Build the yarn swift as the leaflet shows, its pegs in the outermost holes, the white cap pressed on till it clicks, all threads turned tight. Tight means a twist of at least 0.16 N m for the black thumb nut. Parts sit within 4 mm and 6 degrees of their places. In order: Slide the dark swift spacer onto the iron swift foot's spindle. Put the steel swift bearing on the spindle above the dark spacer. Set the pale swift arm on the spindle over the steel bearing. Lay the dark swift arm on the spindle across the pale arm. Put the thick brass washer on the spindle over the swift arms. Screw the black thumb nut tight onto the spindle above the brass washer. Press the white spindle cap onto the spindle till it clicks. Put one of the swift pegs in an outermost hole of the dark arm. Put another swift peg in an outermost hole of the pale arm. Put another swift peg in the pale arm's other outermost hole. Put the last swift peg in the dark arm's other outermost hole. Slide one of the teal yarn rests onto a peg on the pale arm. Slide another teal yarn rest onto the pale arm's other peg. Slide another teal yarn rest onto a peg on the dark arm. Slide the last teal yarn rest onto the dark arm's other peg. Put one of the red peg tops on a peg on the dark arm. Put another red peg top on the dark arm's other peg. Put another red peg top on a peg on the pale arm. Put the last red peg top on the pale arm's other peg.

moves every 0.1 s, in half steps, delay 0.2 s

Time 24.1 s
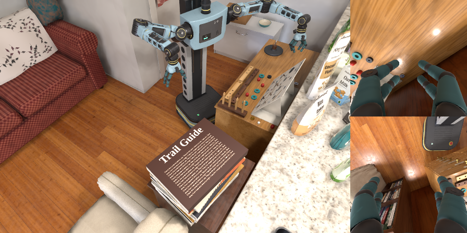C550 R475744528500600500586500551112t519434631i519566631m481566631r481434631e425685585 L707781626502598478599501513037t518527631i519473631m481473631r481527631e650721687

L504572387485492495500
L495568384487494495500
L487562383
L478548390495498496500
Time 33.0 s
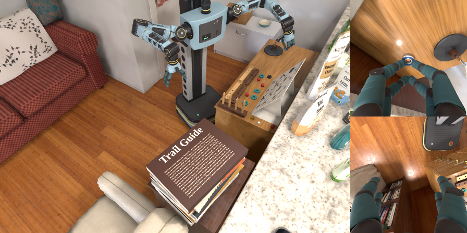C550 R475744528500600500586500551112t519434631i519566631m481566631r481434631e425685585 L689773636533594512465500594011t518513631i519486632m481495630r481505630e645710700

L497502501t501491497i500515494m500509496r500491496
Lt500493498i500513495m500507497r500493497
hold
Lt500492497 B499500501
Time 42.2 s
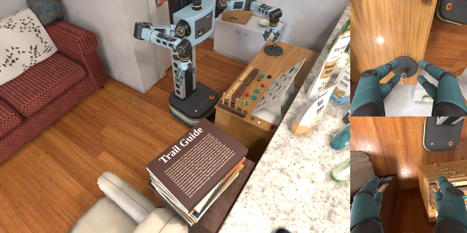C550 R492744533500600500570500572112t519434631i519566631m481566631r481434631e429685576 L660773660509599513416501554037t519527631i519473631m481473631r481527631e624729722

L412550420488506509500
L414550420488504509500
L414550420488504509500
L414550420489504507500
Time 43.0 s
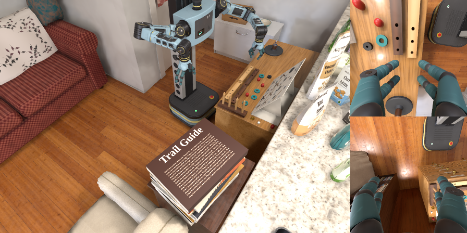C550 R492744533500600500570500572112t519434631i519566631m481566631r481434631e429685576 L628791631501600501419500559037t519527631i519473631m481473631r481527631e623744704

L428540411497500501500
L436540418
L447538428
L461534444
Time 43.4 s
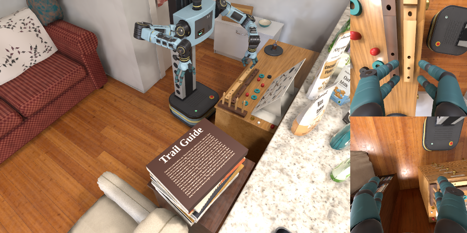C550 R492744533500600500570500572112t519434631i519566631m481566631r481434631e429685576 L614799614500600500419500559037t519527631i519473631m481473631r481527631e619751688

L472530460
L485520478
hold
hold
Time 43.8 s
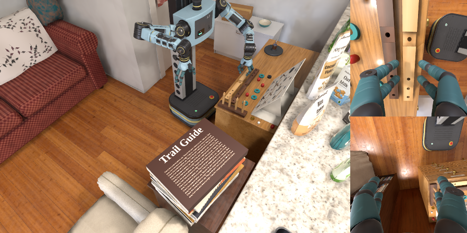C550 R492744533500600500570500572112t519434631i519566631m481566631r481434631e429685576 L607805604500600500419500559037t519527631i519473631m481473631r481527631e615754680

hold
hold
hold
hold
hold
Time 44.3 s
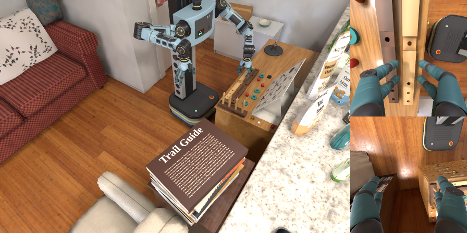C550 R492744533500600500570500572112t519434631i519566631m481566631r481434631e429685576 L606806604500600500419500559037t519527631i519473631m481473631r481527631e615754680

hold
L501500503
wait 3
L499516502500502500500
L496534501
L496542501502502501500
L496538501
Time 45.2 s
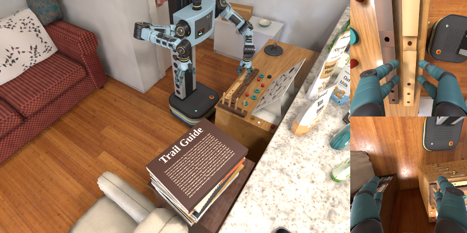C550 R492744533500600500570500572112t519434631i519566631m481566631r481434631e429685576 L606809604500600500420500559037t519527631i519473631m481473631r481527631e615755680

L499532502
L499528502
L499518502
hold
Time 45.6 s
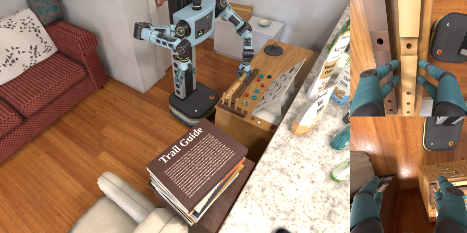C550 R492744533500600500570500572112t519434631i519566631m481566631r481434631e429685576 L606815603500600501420499560037t519527631i519473631m481473631r481527631e613757679

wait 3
Li500499501m500499501
hold
hold
Lt500496500i500505500m500505500r500495500
Lm500506500
Lt500496501i500506500m500506500r500495500
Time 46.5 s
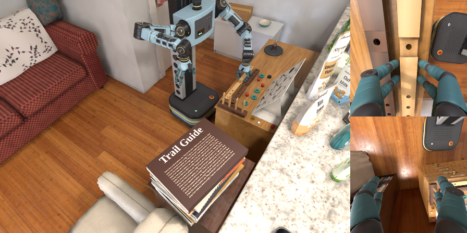C550 R492744533500600500570500572112t519434631i519566631m481566631r481434631e429685576 L606816603500600501420500560037t519527631i519474631m481474631r481527631e613757679

Lt500500501i500502499m500502499r500499499
Lt500491497i500515495m500515495r500485495
Lt500482493i500528488m500528488r500472489
Lt500476489i500536482m500536481r500464482
Li500535482
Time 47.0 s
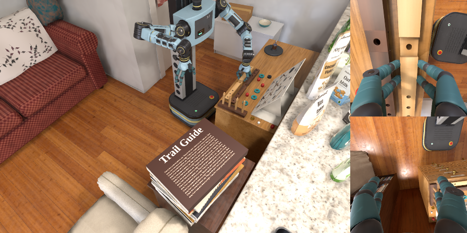C550 R492744533500600500570500572112t519434631i519566631m481566631r481434631e429685576 L606816603500600501420500560028t519523631i519478631m481478631r481523631e613757679

L499490502
L499476502t500479491
L504466506r500466483
L512462513
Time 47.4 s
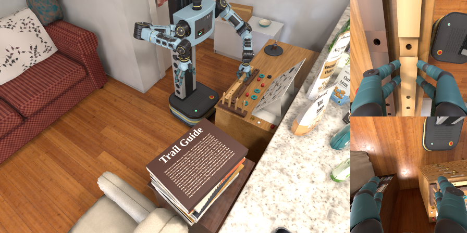C550 R492744533500600500570500572112t519434631i519566631m481566631r481434631e429685576 L606815603500600501420500560027t519522630i519478631m481478631r481522630e613757679

L527462525e522480523
L544458537
L560452551
L577446564
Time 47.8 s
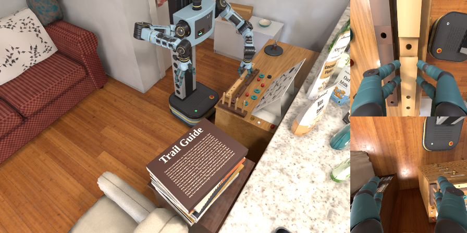C550 R492744533500600500570500572112t519434631i519566631m481566631r481434631e429685576 L610808607500600501420500560027t519522630i519478631m481478631r481522630e617754683

L586442573
L591440577
L593442578
L595444580500500500500
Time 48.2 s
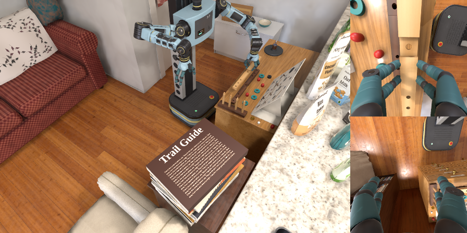C550 R492744533500600500570500572112t519434631i519566631m481566631r481434631e429685576 L625798618500600500420500560027t519522630i519478631m481478631r481522630e622748695

L595444580
L594446582
L593446584e508452556
L591448585
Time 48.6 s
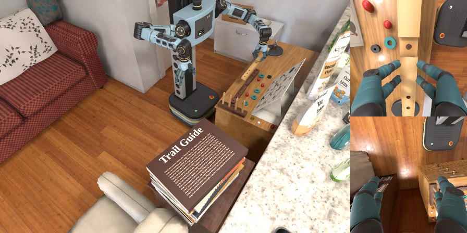C550 R492744533500600500570500572112t519434631i519566631m481566631r481434631e429685576 L642788632500600500420500560027t519522630i519478631m481478631r481522630e625740707

L590450587
L589454589
L586456592
L585460596
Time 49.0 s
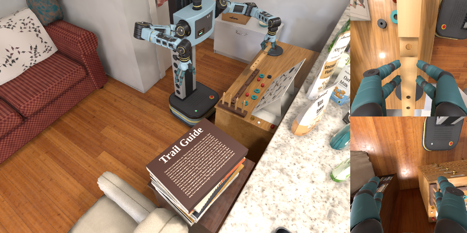C550 R492744533500600500570500572112t519434631i519566631m481566631r481434631e429685576 L659779647500600500420500560027t519522630i519478631m481478631r481522630e625732716

L581464601
L578468604
L574476607
L571486612
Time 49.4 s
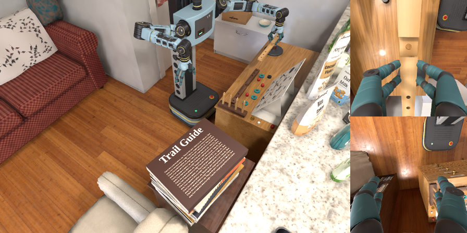C550 R492744533500600500570500572112t519434631i519566631m481566631r481434631e429685576 L675773665499600500420500560027t519522630i519478631m481478631r481522630e625727722

L565502615501500498500
L558518616
L550534609
L540548595
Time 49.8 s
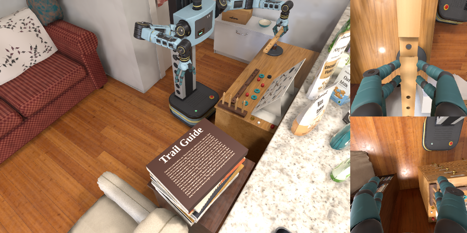C550 R492744533500600500570500572112t519434631i519566631m481566631r481434631e429685576 L688773685499600499420500560027t519522630i519478631m481478631r481522630e623725725

L531552573
L522550550
L515536531
L506520513
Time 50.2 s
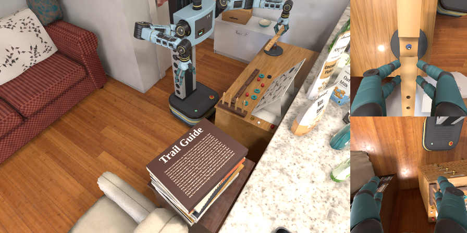C550 R492744533500600500570500572112t519434631i519566631m481566631r481434631e429685576 L695781699499600499420500560027t519522630i519478631m481478631r481522630e623726725

hold
hold
hold
hold
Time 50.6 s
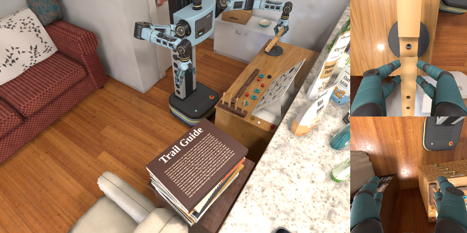C550 R492744533500600500570500572112t519434631i519566631m481566631r481434631e429685576 L696784701500600500420500560027t519522630i519478631m481478631r481522630e623727725

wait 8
L496496499
L494496498
hold
hold
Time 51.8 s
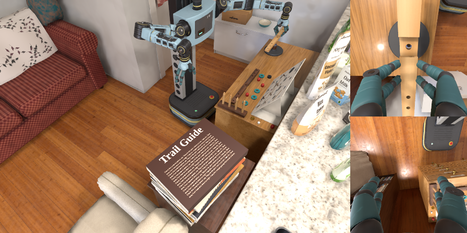C550 R492744533500600500570500572112t519434631i519566631m481566631r481434631e429685576 L696784701500600500420500560027t519522630i519478631m481478631r481522630e623727725

hold
L497508501
L497520501
L497528501
L497528501
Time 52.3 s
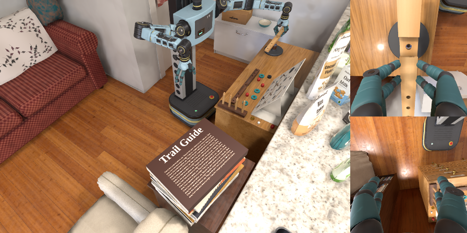C550 R492744533500600500570500572112t519434631i519566631m481566631r481434631e429685576 L696785701500600500420500560027t519522630i519478631m481478631r481522630e623727725

L497526501
L496524499
L498520499
L497520501
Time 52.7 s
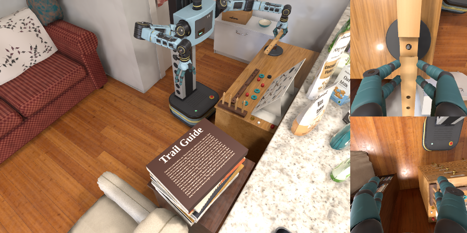C550 R492744533500600500570500572112t519434631i519566631m481566631r481434631e429685576 L696791701500600500420500560027t519522630i519478631m481478631r481522630e623729724

L497526501
L497534501
L498538499
L498536499
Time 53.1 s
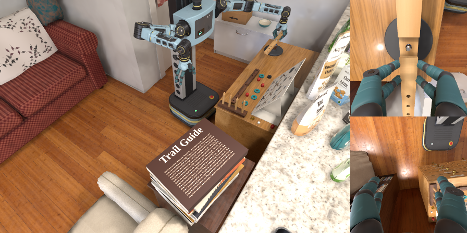C550 R492744533500600500570500572112t519434631i519566631m481566631r481434631e429685576 L696794701500600499420501560027t519521629i519478631m481478631r481522630e623730723

L498524499503500499500
hold
hold
hold
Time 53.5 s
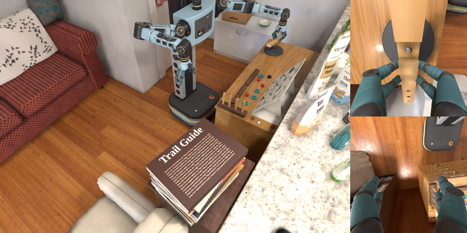C550 R492744533500600500570500572112t519434631i519566631m481566631r481434631e429685575 L696798701500600498420501559027t519521629i519478630m481478631r481522630e623732722

hold
L498492499
L498474499e500482513
L498458499
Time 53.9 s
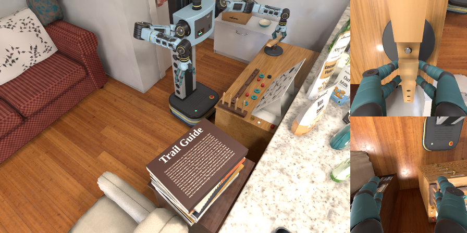C550 R492744533500600500570500572112t519434631i519566631m481566631r481434631e429685575 L696797701500600498420501559027t519521629i519478630m481478631r481522630e623731722

L496446499
L494444498503500499500
L495450496504500499500
L499466497
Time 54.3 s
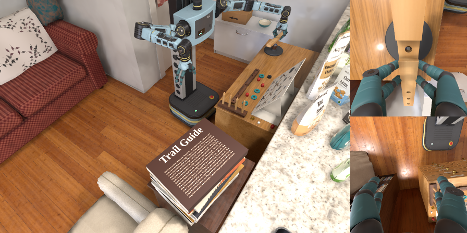C550 R492744533500600500570500572112t519434631i519566631m481566631r481434631e429685576 L696790701500600500420500560027t519522629i519478631m481478631r481522630e623728725

hold
L497496501
hold
hold
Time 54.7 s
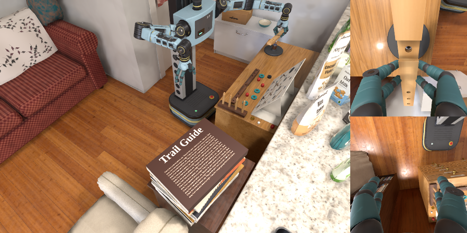C550 R492744533500600500570500572112t519434631i519566631m481566631r481434631e429685576 L696786700501600502420499560027t519522629i519478631m481478631r481522630e623727725

hold
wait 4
Lt500480493i500536481m500536480
hold
hold
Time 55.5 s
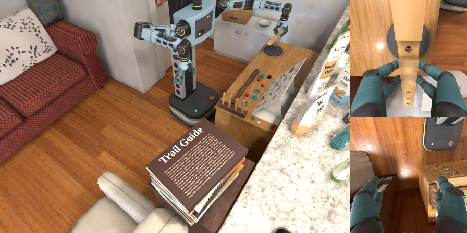C550 R492744533500600500570500572112t519434631i519566631m481566631r481434631e429685576 L696786700501600502420499560027t519522629i519478631m481478631r481522630e623726725

L498496499512500491500
L498496499521502482500
L497496497527502478500
L496496499526502480500
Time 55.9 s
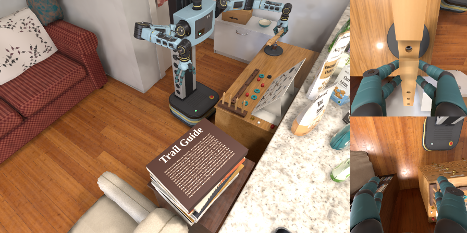C550 R492744533500600500570500572112t519434631i519566631m481566631r481434631e429685576 L696786700504600506420499560027t519522630i519478631m481479631r481522630e623726727

L498502499517500487500
L498508499
L498512499
L497510501
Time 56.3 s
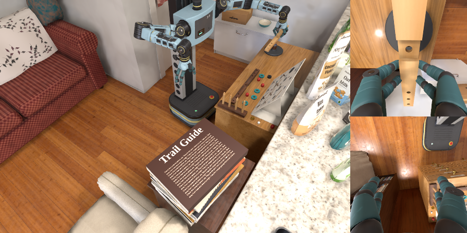C550 R492744533500600500570500572112t519434631i519566631m481566631r481434631e429685576 L696786701515597520420500560027t519522630i519478631m481479631r481522630e622726728

L497508501
L497508501
L498510499
L497508501
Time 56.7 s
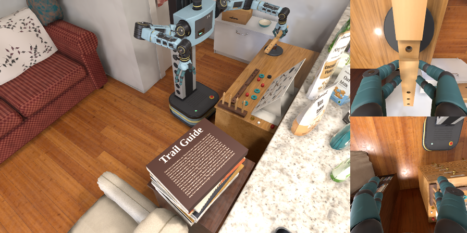C550 R492744533500600500570500572112t519434631i519566631m481566631r481434631e429685576 L696788701515597520420500560027t519522630i519478631m481479631r481522630e622726728

L497504501
hold
L498498499
L498498499
